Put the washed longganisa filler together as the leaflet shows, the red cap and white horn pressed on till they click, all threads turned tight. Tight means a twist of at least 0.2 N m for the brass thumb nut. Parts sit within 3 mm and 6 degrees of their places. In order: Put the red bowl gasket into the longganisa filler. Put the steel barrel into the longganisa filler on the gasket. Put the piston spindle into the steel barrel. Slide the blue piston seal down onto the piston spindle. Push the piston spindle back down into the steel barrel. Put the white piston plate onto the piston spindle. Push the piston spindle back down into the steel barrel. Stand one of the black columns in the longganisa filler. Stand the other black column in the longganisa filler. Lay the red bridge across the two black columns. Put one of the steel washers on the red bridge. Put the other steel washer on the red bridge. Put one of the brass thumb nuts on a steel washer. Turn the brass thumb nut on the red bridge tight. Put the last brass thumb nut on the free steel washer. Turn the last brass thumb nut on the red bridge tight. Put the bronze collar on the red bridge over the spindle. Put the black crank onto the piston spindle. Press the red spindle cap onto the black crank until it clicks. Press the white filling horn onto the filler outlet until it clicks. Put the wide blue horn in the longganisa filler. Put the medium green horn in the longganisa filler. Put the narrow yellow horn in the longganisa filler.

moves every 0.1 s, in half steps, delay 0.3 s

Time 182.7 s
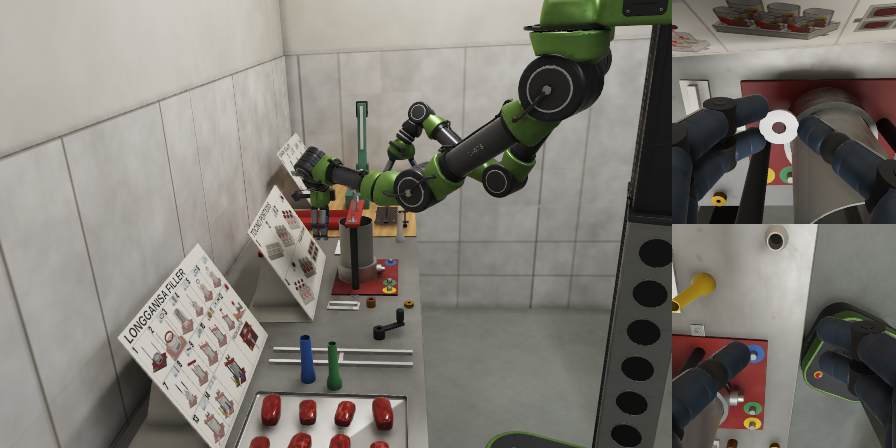C521 R549635689502600497600498506041t500470645i512528646m488528646e619617635 L484647626500600499523501597018t500517645i512482646m488482647e545594550

L589412595500512498500
L593422585500512498500
L587436571500510500500
L575454557500510500500
L555486537
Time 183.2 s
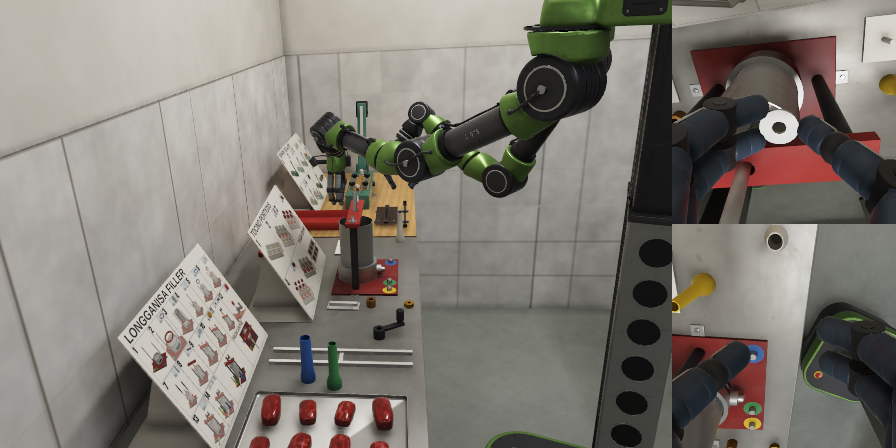C521 R549635689502600497600498506041t500470645i512528646m488528646e619617635 L498629648501600498531501595018t500517645i512482646m488482647e547582564

L534510521
L518520506
L508514500500502500500
hold
hold
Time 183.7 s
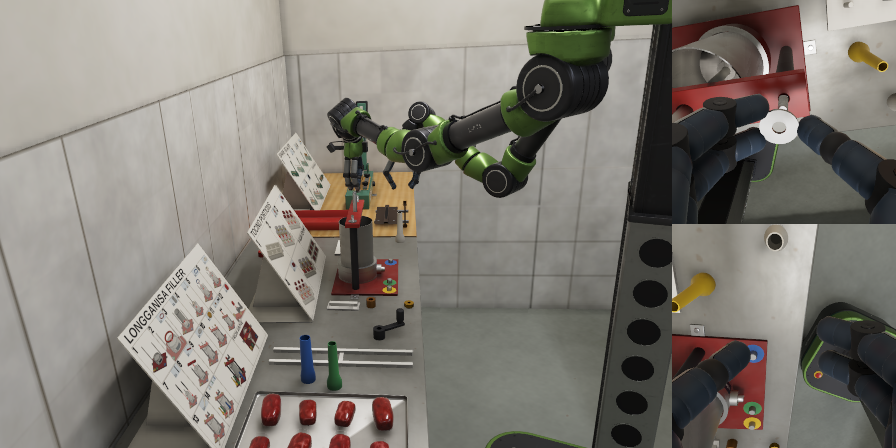C521 R549635689502600497600498506041t500470645i512528646m488528646e619617635 L510624658501600498536502593018t500517645i512482646m488482647e553577571

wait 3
L500498494
hold
L502498492
L502498494
hold
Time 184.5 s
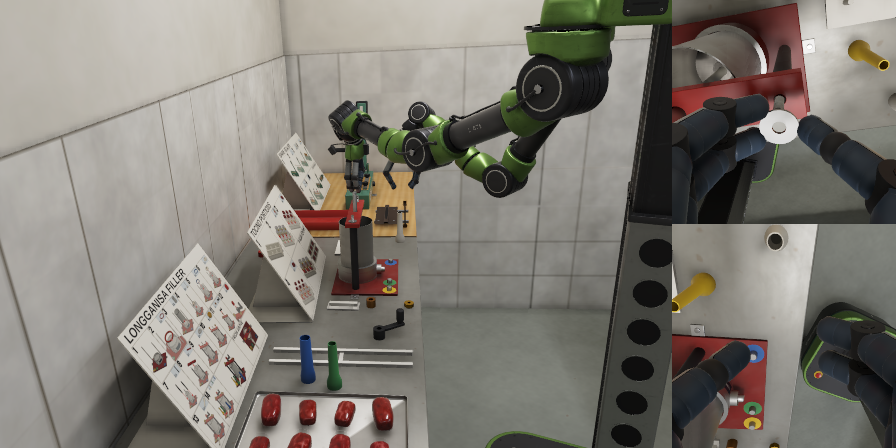C521 R549635689502600497600498506041t500470645i512528646m488528646e619617635 L510625658501600498537502593018t500517645i512482646m488482647e553578572

hold
L502508496
L504518496
L504526496
L504526496
L502520496
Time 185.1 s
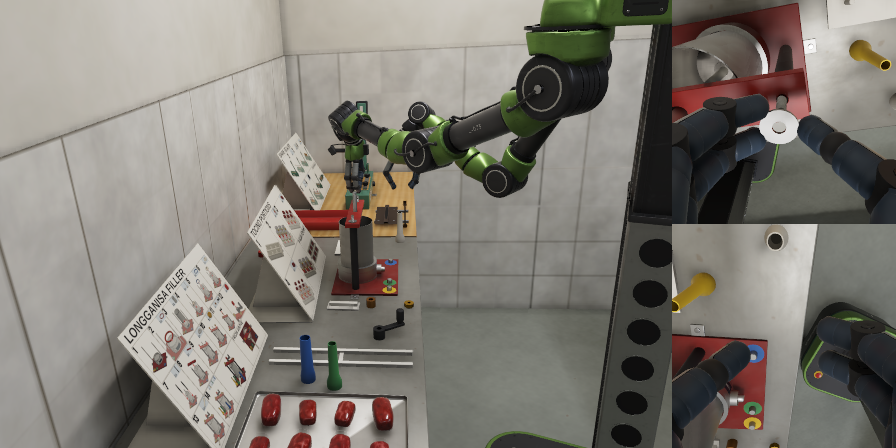C521 R549635689502600497600498506041t500470645i512528646m488528646e619617635 L510626658501600498537502593018t500517645i512482646m488482647e553578571

L502510496
hold
hold
hold
L502504496
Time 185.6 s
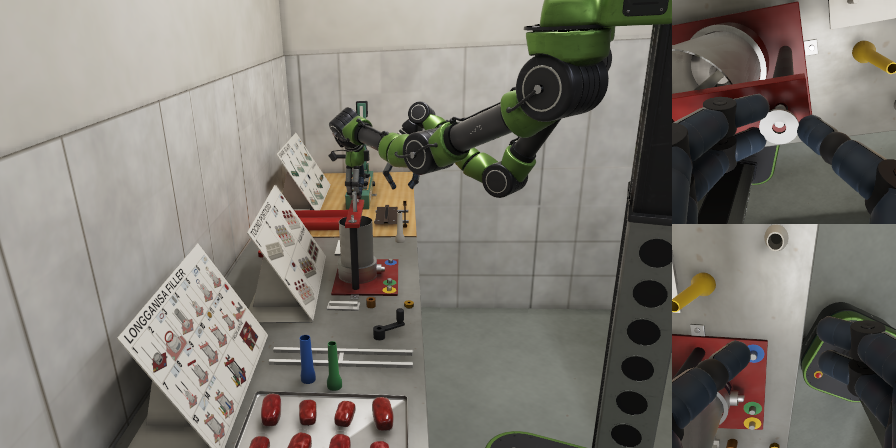C521 R549635689502600497600498506041t500470645i512528646m488528646e619617635 L510630658501600498537502593018t500517645i512482646m488482647e553579571

L502510496
L502518496
L502518496500500498500
L502514496
hold
hold
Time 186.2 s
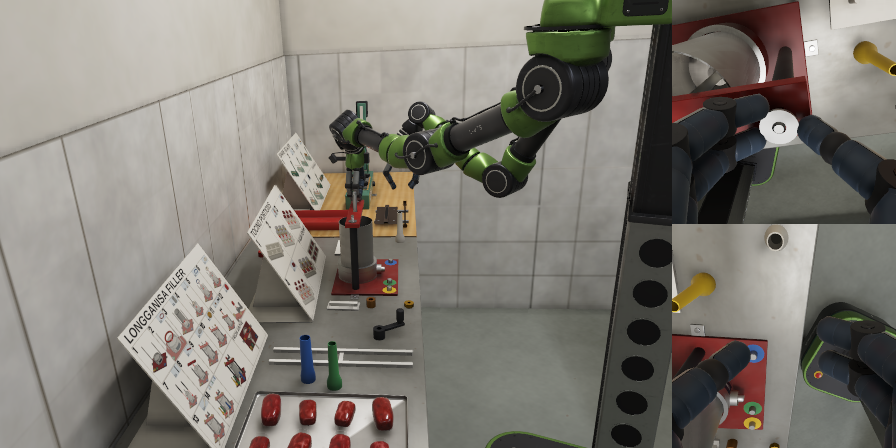C521 R549635689502600497600498506041t500470645i512528646m488528646e619617635 L511633657501600498537502593018t500517645i512482646m488482647e553579571

hold
Li500501500
Lt500499500i500501500m500501500
Lt500501500i500499500m500499500
Lt500503500i500498500m500498500
Lt500504500i500496500m500496500
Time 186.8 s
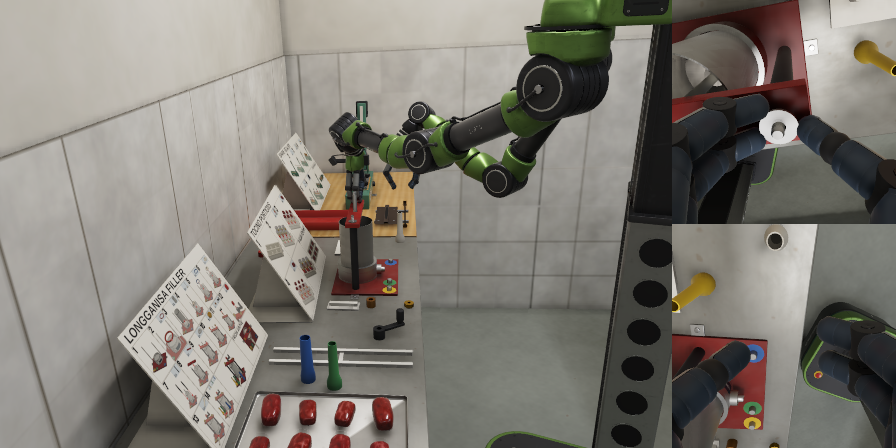C521 R549635689502600497600498506041t500470645i512528646m488528646e619617635 L511633658502600498537501593017t500517645i512482646m488482647e553579571

Lt500505500i500495500m500495500
Lt500505500m500496500
Li500496500
Lt500501500i500496500m500497500
hold
